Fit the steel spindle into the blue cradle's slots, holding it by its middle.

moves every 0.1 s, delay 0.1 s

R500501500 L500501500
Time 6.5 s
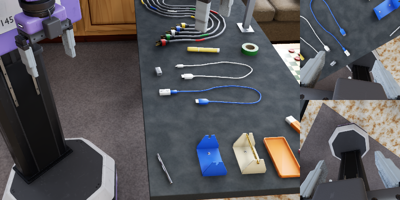C542 R443605397500600500435500424094e390541333 L538589420500600500434500425094e502519494

L498503497500501500500
L495507493500502500500
L489515485500504500500
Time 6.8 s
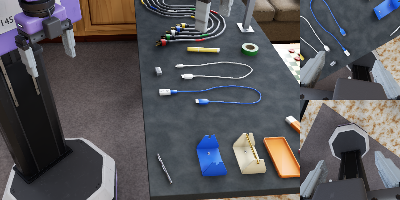C542 R443605397500600500435500424094e390541333 L538589420500600500434500425094e502519494

L483525475500507500500
L476534465500509500500
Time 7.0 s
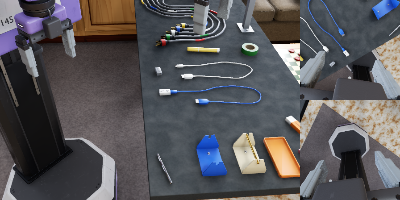C542 R443605397500600500435500424094e390541333 L536591418500600500433500426094e502519493

L471542458500511500487e507510464
L468548454500513500500
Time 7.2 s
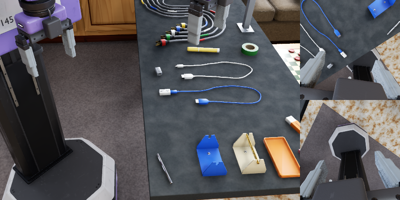C542 R443605397500600500435500424094e390541333 L533596413500600501429500429094e503520488

L467552452499514500488
L467554453499514500500
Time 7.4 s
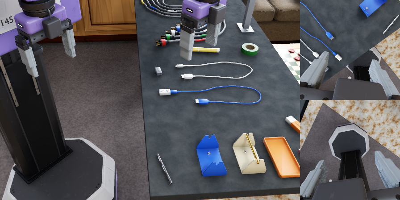C542 R443605397500600500435500424094e390541333 L528603406500600501425501434081e504522481

L468556455499514500488
L469559457499514500500e502529453
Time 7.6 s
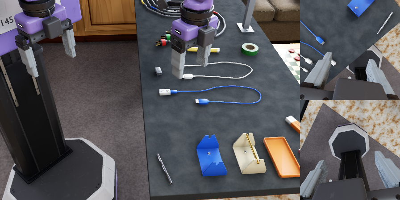C542 R443605397500600500435500424094e390541333 L522612398500600501420501440069e505525472

L471561459499514500490e502534454
L474561463499513500500
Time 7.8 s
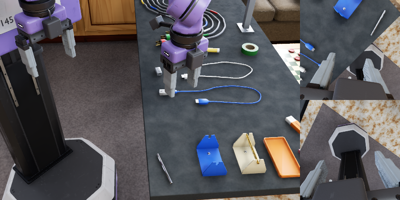C542 R443605397500600500435500424094e390541333 L517621391500600501415501447057e505530464

L477559467498513500500
L481554473498511500500
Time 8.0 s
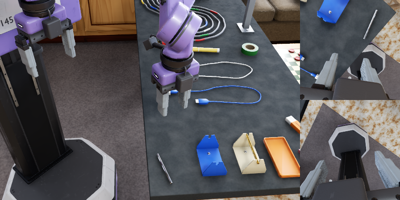C542 R443605397500600500435500424094e390541333 L513631384500600501411501454047e505536456

L484546478498509500500
L489535484499507500500
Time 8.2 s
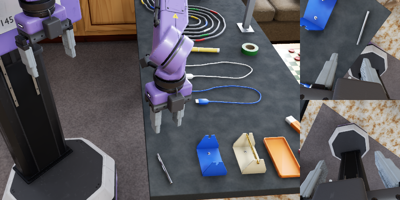C542 R443605397500600500435500424094e390541333 L509641379500600501408500460047e504542450

L493525489
L497515494499503499500
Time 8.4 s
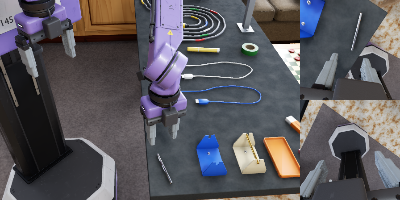C542 R443605397500600500435500424094e390541333 L507647376499600500407500464047e503546446

hold
L499504499
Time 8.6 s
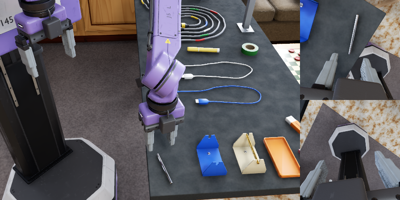C542 R443605397500600500435500424094e390541333 L506650375500600500406500466047e503549444

L500502500500500500500
hold
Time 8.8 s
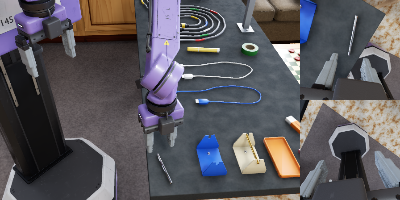C542 R443605397500600500435500424094e390541333 L506651375500600500406500467047e503549444

hold
L501503497500500500495
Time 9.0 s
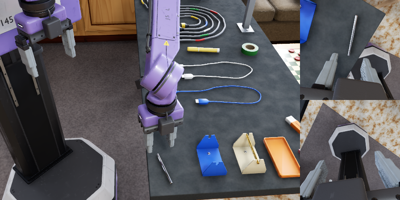C542 R443605397500600500435500424094e390541333 L506651375500600500406500467047e503549444

L502506492500500500483
L504512486
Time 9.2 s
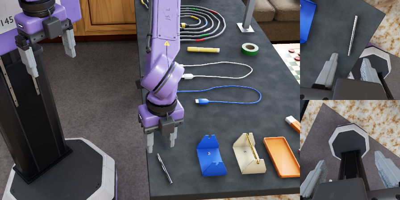C542 R443605397500600500435500424094e390541333 L506651374500600500406500466042e503549444

L507517482500500500489e497524488
L507522481e496528487
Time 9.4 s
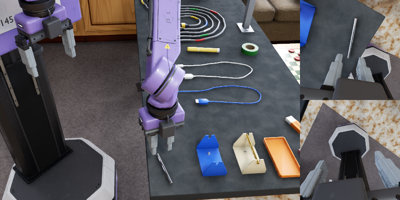C542 R443605397500600500435500424094e390541333 L507652373500600500406500467030e502551442

L507524484
L504523489
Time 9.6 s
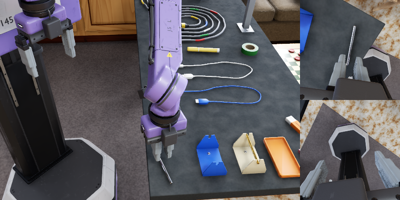C542 R443605397500600500435500424094e390541333 L508656369500600500406500467019e502556440

L502521494
L501516497
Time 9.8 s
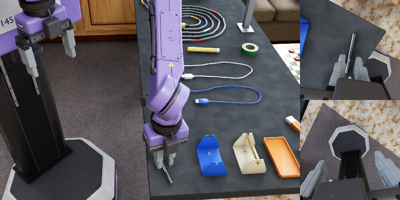C542 R443605397500600500435500424094e390541333 L509659367500600501406500467019e501561438

L500511499
hold
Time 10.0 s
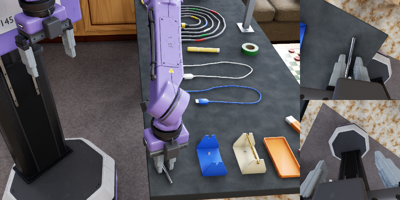C542 R443605397500600500435500424094e390541333 L509662366500600500406500467019e500564437

L500503500
L500502500
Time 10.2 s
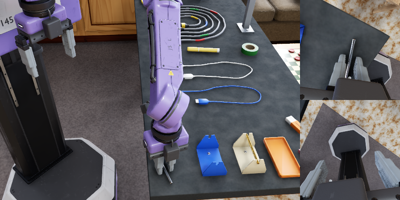C542 R443605397500600500435500424094e390541333 L509663366500600500406500467019e500564437

L500502500500499500481
hold
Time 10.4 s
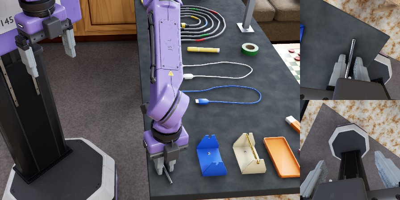C542 R443605397500600500435500424094e390541333 L509664366500600500406500467019e500564437

hold
hold
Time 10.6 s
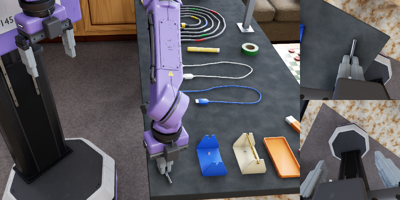C542 R443605397500600500435500424094e390541333 L509664366500600500406500466005e500564436

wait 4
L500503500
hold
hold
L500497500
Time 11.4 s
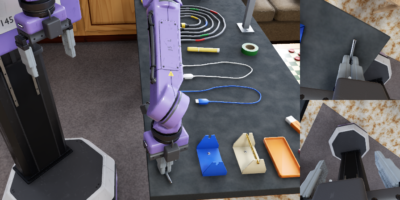C542 R443605397500600500435500424094e390541333 L509664366500600501406500466005e500565436

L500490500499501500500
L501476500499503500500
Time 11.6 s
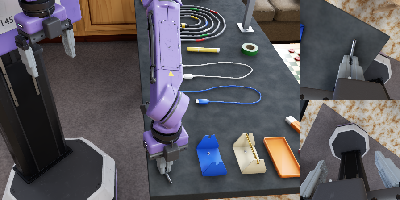C542 R443605397500600500435500424094e390541333 L509663366500600500406500466005e500564436

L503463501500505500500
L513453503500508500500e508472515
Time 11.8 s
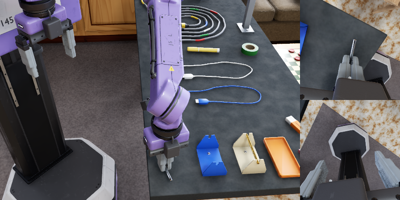C542 R443605397500600500435500424094e390541333 L509659366500600499405500468005e500562437

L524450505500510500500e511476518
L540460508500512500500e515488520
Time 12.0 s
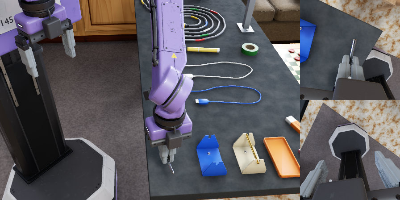C542 R443605397500600500435500424094e390541333 L511651367500600499404500472006e501557439

L552473510500512500500
L557489511500512500500
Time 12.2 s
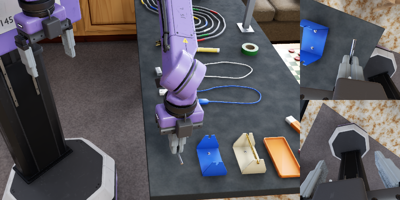C542 R443605397500600500435500424094e390541333 L518644368500600499402500479005e503554443

L556500511500511500500
L547508509500509500500
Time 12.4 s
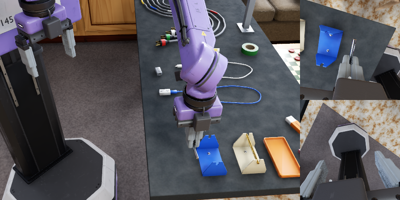C542 R443605397500600500435500424094e390541333 L527642370500600499401500486005e506556445

L536513507500507499500
L522514504
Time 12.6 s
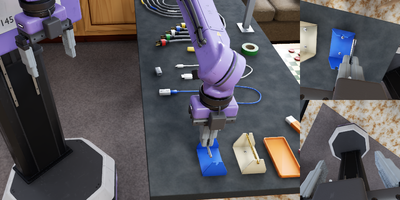C542 R443605397500600500435500424094e390541333 L535643371499600499400499491005e507560445

L511513502500502499500
L504509500
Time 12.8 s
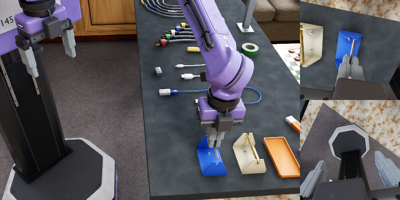C542 R443605397500600500435500424094e390541333 L539646372500600499400500493005e508563445

hold
hold
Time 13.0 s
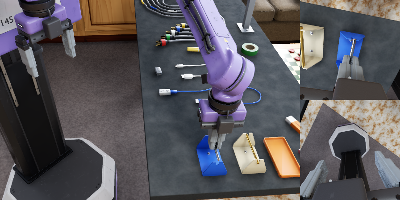C542 R443605397500600500435500424094e390541333 L539647372500600499400500493005e507564445

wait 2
L500502501
L500504501
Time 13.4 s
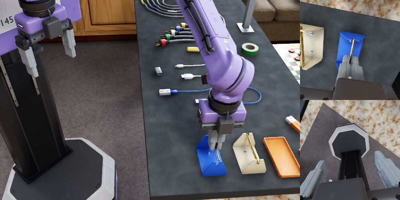C542 R443605397500600500435500424094e390541333 L539647372500600499400500493005e507565445

L501507501501500500500
L500508501
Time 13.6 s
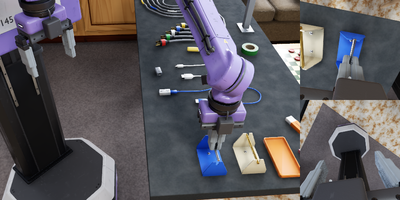C542 R443605397500600500435500424094e390541333 L539648372500600499400500493005e507565445

L500508500
L500507500
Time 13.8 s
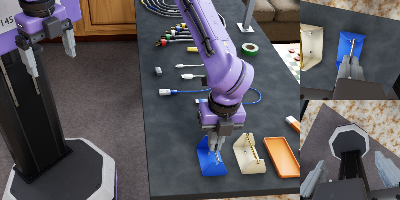C542 R443605397500600500435500424094e390541333 L540649372500600500400500493005e507566444

L500507500
L500506500
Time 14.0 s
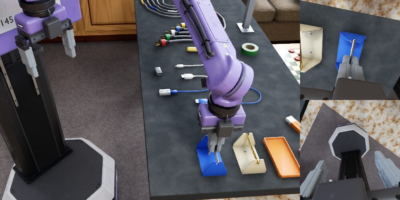C542 R443605397500600500435500424094e390541333 L540650372500600500400500493005e507566444

L500506500
L500506500
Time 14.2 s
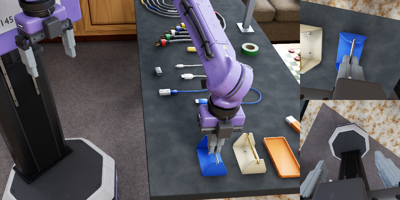C542 R443605397500600500435500424094e390541333 L540651372500600500400500493005e507567444

L500507500
L500506499
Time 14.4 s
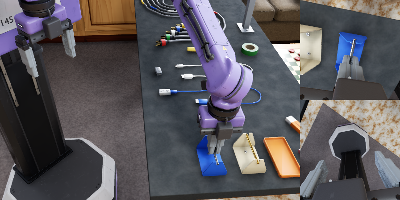C542 R443605397500600500435500424094e390541333 L540652372500600500400500493005e507568443

L500505499
hold
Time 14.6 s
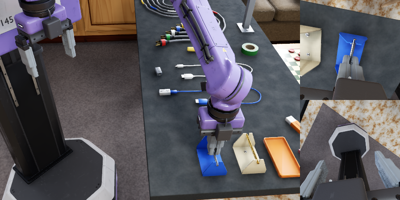C542 R443605397500600500435500424094e390541333 L540653372500600500400500493005e507568443

L500503500
hold
